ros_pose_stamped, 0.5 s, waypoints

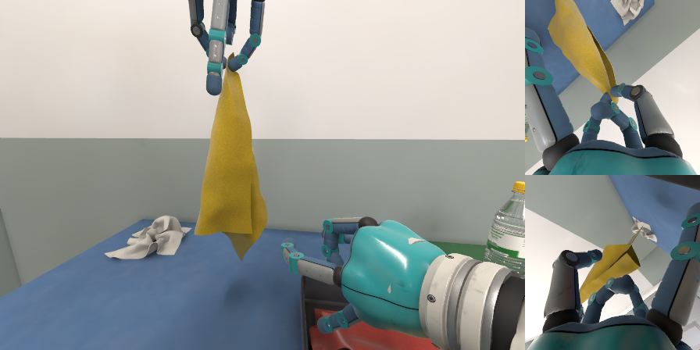R 398 -29 187, 82 54 -17, -55 84 3, 44, tips 0 -28 123, 98 0 106, 0 30 123, 17 0 79. L 465 89 413, 62 20 -76, -16 98 12, 0, tips 0 5 121, 98 0 107, 0 -7 122, 17 0 79. Base. Head 6 12. Camera 169 9 314, 97 10 -20, 10 -99 0
right_pose: {position: {x: 0.3977, y: -0.0291, z: 0.1868}, orientation: {x: -0.211, y: 0.736, z: 0.194, w: 0.613}}
right_gripper: {position: 0.0443}
right_thumb: {thumb_x: 0.0000, thumb_y: -0.0280, thumb_z: 0.1230}
right_index: {index_x: 0.0981, index_y: 0.0000, index_z: 0.1065}
right_middle: {middle_x: 0.0000, middle_y: 0.0296, middle_z: 0.1231}
right_ring: {ring_x: 0.0173, ring_y: 0.0000, ring_z: 0.0792}
left_pose: {position: {x: 0.4654, y: 0.0887, z: 0.4134}, orientation: {x: -0.057, y: 0.937, z: 0.086, w: 0.334}}
left_gripper: {position: 0.0000}
left_thumb: {thumb_x: 0.0000, thumb_y: 0.0055, thumb_z: 0.1207}
left_index: {index_x: 0.0976, index_y: 0.0000, index_z: 0.1067}
left_middle: {middle_x: 0.0000, middle_y: -0.0073, middle_z: 0.1220}
left_ring: {ring_x: 0.0172, ring_y: 0.0000, ring_z: 0.0788}
base: {forward: 0.0000, left: 0.0000, turn_left: 0.000}
head: {pan: 0.101, tilt: 0.202}

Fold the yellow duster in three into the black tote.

right_pose: {position: {x: 0.3976, y: -0.0291, z: 0.1868}, orientation: {x: -0.211, y: 0.736, z: 0.194, w: 0.613}}
right_gripper: {position: 0.0449}
right_thumb: {thumb_x: 0.0000, thumb_y: -0.0280, thumb_z: 0.1229}
right_index: {index_x: 0.0974, index_y: 0.0000, index_z: 0.1061}
right_middle: {middle_x: 0.0000, middle_y: 0.0302, middle_z: 0.1234}
left_pose: {position: {x: 0.4654, y: 0.0887, z: 0.4135}, orientation: {x: -0.057, y: 0.937, z: 0.086, w: 0.334}}
left_thumb: {thumb_x: 0.0000, thumb_y: -0.0020, thumb_z: 0.1159}
left_index: {index_x: 0.0980, index_y: 0.0000, index_z: 0.1067}
left_middle: {middle_x: 0.0000, middle_y: 0.0006, middle_z: 0.1177}
left_ring: {ring_x: 0.0172, ring_y: 0.0000, ring_z: 0.0793}
